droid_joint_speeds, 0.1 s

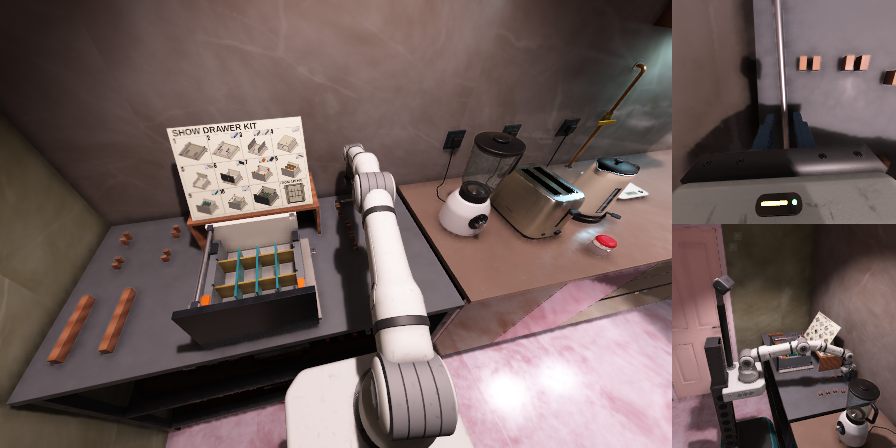R joints 8 72 39 -8 59 80, 837 -139 46, 15 -14 -98, -99 -10 -14, 26. Torso joints 566. Base. Camera 2 133 739, 68 -15 -71, -21 -98 0

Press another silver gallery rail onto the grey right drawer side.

[0.01, 0.15, -0.13, 0.00, -0.02, -0.01, 0.76, 0.000, 0.000, 0.000, 0.00]
